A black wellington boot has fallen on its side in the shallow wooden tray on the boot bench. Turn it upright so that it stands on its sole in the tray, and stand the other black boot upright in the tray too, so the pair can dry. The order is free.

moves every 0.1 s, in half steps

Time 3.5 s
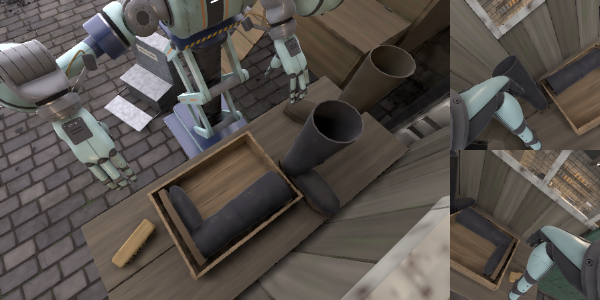C567 R440604295500600500555500417096t515488623i521606624m504606625r487607622e371608350 L540618355500600500443500582096t515512623i521394624m504394625r487393622e594574422

R496502507 L499498502
Rt500499499i500502499 L498498503
Rt500492497i500509496m500505498r500502499
R496500507t498485492i500514492m500514492r500510495
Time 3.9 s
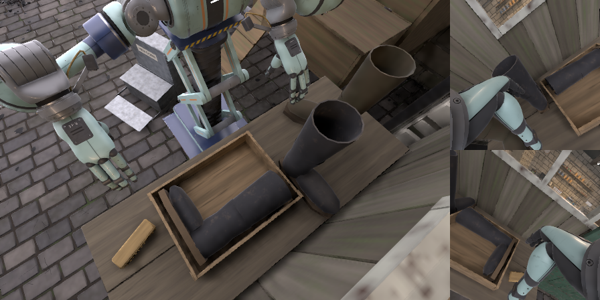C567 R440605295500600500555500417096t515484622i521608623m504609624r487608621e371608350 L540618356500600500443500582096t515512623i521394624m504394625r487393622e595574423

Rt499480487i500524484m500516488r500514491
Rt499483487i500518486m500515488r500520485
Rt500490490i500512489m500512490
Rt501495494i500504495m500508494r500510492
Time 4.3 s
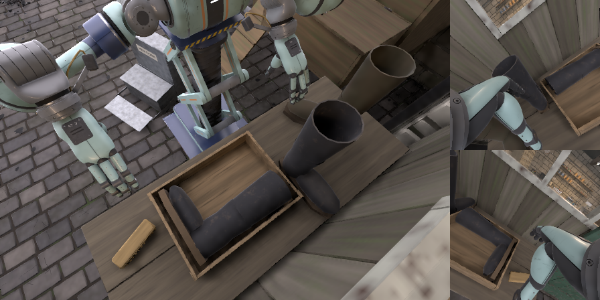C567 R440604295500600500556500417096t514464607i521629608m504628610r487628607e371608350 L540618356500600500443500582096t515512623i521394624m504394625r487393622e595574423

hold
Rt501500500i500498501m500500501r500500501
R504510505495498497500t500503504i500494505m500496504r500495504
R518524505491500492500t500507507i500491508m500492507r500492507
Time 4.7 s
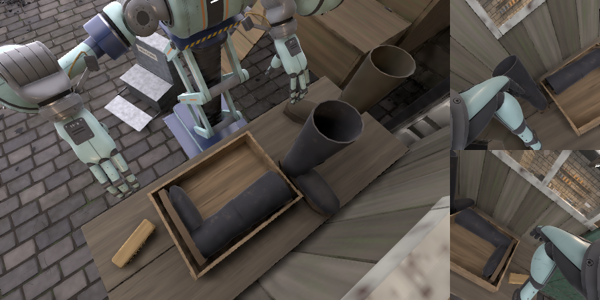C567 R441606295502600498556497417096t515466609i521626611m504628611r487628608e371609350 L540618356500600500443500582096t515512623i521394624m504394625r487393622e595574423

R537542502487502487500t500510508i500489509m500490508r500490508
R549554498484502485500t500511507i500494504m500492506r500494504
R558562495481502485500t500509505i500494504m500494504r500494504
R565568495480504487500t500504503i500496502m500498500r500495503
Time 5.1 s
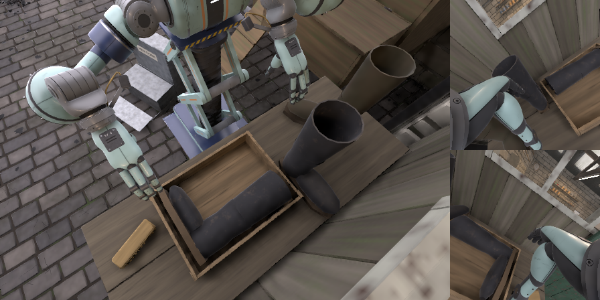C567 R453618292512598485553481417096t515478617i521617618m504618619r487619614e374623351 L540618356500600500443500582096t515512623i521394624m504394625r487393622e595574423

R568568494480504487500t500507503i500488505m500495501
R572568492479504489500t500494496i500499500m500498501r500498501
R571566489479504491500t500496498m500499502
R573564487482504495500t500498499i500505498
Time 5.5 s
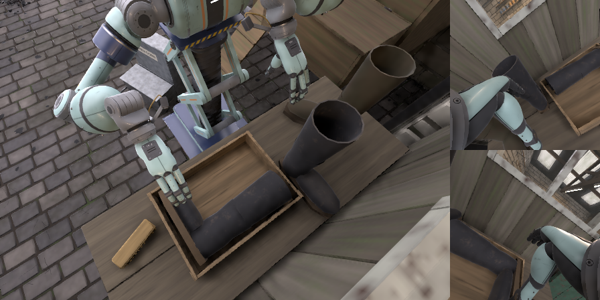C567 R470632289518594471548466419096t515476616i521614619m504616620r487616616e380634352 L540618356500600500443500582096t515512623i521394624m504394625r487393622e595574423

R574564486482504498500t500513505i500494502m500498500
R576562482482504502500t500501500i500501500m500499500
R575562480485504509500t500503501i500500501m500499500
R575562480485504512500t500510503i500496501m500496501
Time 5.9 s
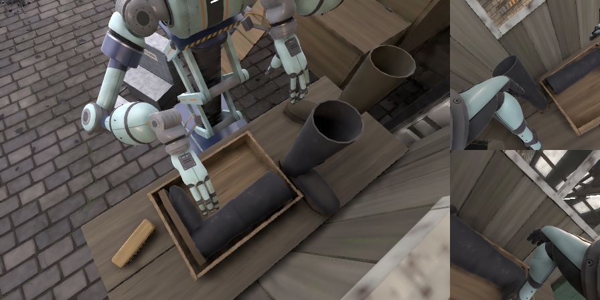C567 R484644285514591461547459422096t515481618i521614619m504614620r487616616e394646350 L540618356500600500443500582096t515512623i521394624m504394625r487393622e595574423

R573564476487504516500t500498499i500501499m500501500
R572566470491504521500
R560564467495506523500
R541560470499504523500t501496499i500502500
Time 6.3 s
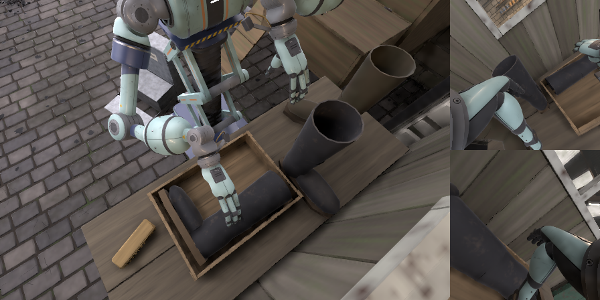C567 R500660278497589454551462423096t515480618i521614619m504615620r487616616e412654347 L540618356500600500443500582096t515512623i521394624m504394625r487393622e595574423

R522550474501502520500t502499500
R508536481501502513500t501499500
R499524490501502506500t499500500
hold
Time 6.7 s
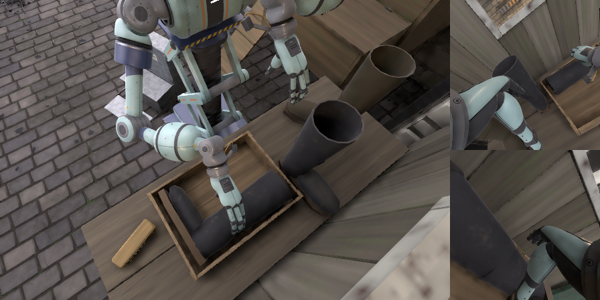C567 R502667274489589456553467422096t516479618i521615619m504615620r487616616e419655346 L540618356500600500443500582096t515512623i521394624m504394625r487393622e595574423

hold
hold
R499498502
hold
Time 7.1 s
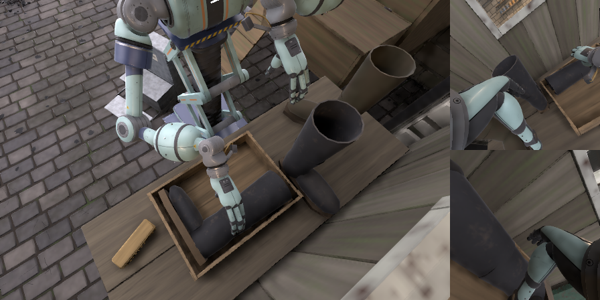C567 R502667274489589456553467422096t515479618i521615619m504615620r487616616e419655346 L540618356500600500443500582096t515512623i521394624m504394625r487393622e595574423

R499500502t500501501i500498501m500498501r500499501
R497508498t500503501i500496501m500499500r500498502
R495520492t500510504i500493503m500497501
R493530486502500501500t500501500i500499500m500501500
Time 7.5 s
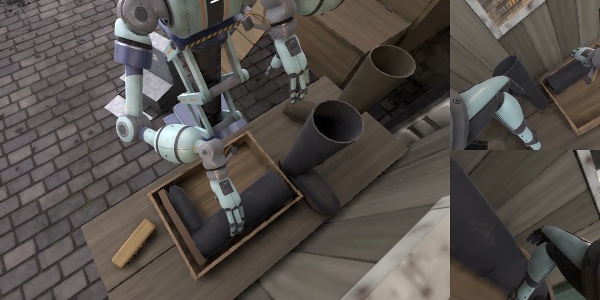C567 R502670272489589456553467422096t515484620i521610621m504613621r488614618e419655347 L540618356500600500443500582096t515512623i521394624m504394625r487393622e595574423

R492536483t500506502i500497502m500498501
R493542481t500512503i500493502m500496501
R492544483t500519504i500489503m500493501
R491538485t500493498i500505498m500501500
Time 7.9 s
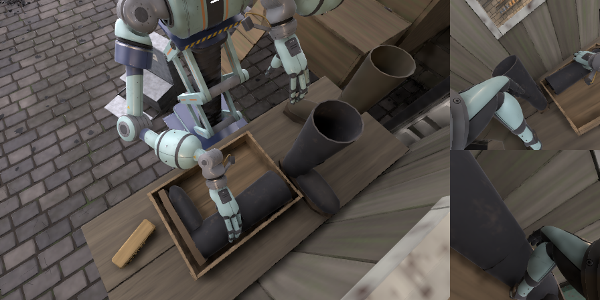C567 R501678269489589456553468421096t515492622i521606623m504610621r488614618e418656348 L540618356500600500443500582096t515512623i521394624m504394625r487393622e595574423

R493532486t500487496i500508497
R493528488t501486496i500507498 L497500501
R495518492t500494498i500504499
Rt500499500
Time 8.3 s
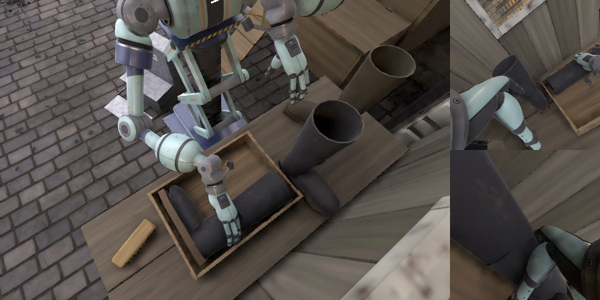C567 R500684266489589456553468422096t515479618i521615619m504613621r488614618e419657349 L540618355500600500443500582096t515512623i521394624m504394625r487393622e595574422

Rt500502500i501500500
Ri501499500
Rt500501500i501497500
Rt500499500i500495502m500499501r500497502
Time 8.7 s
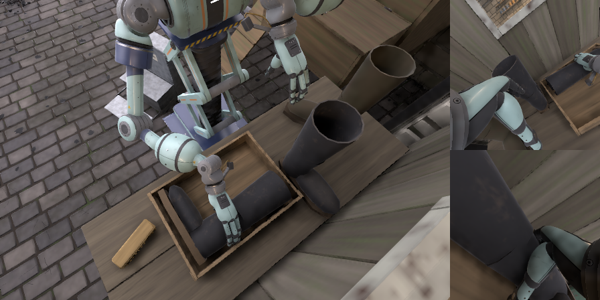C567 R500684266489589456553468421096t515481619i521615619m504613621r488614618e419657349 L540618356500600500443500582096t515512623i521394624m504394625r487393622e595574422

Ri500498501m500496503r500494503
Ri500501500r500494503
Rm500495503r500494502
Rm500494502r500494501
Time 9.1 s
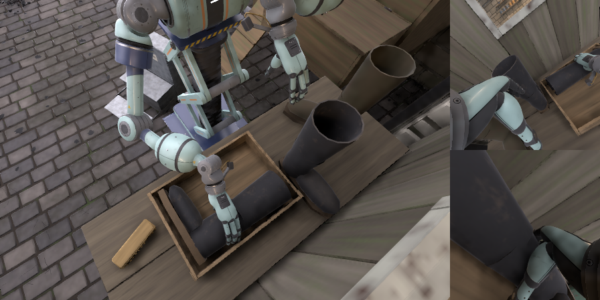C567 R500684266489589456553468422096t515480619i521615619m504609624r488607621e419657349 L540618356500600500443500582096t515512623i521394624m504394625r487393622e595574422

Rt500503501i500497501m500499500r500498500
Rt500520505i500488504m500495500r500497501
Rt501537506i499479506m500489501
Rt501545503i499475505m500484501r500494502
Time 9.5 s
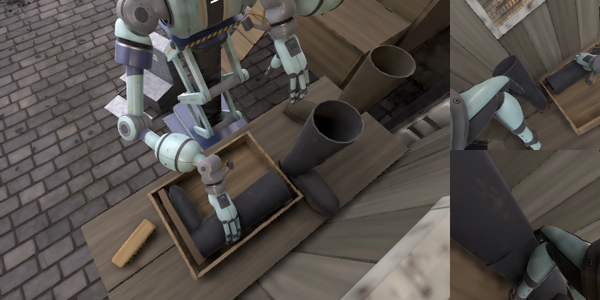C567 R500684266489589456553468422096t515491622i521609621m504607624r487606622e419657349 L540618356500600500443500582096t515512623i521394624m504394625r487393622e595574422

Rt501538502m500483501r500490502
Rt501537502i500477505r501490502
Rt500536501m501484501
hold
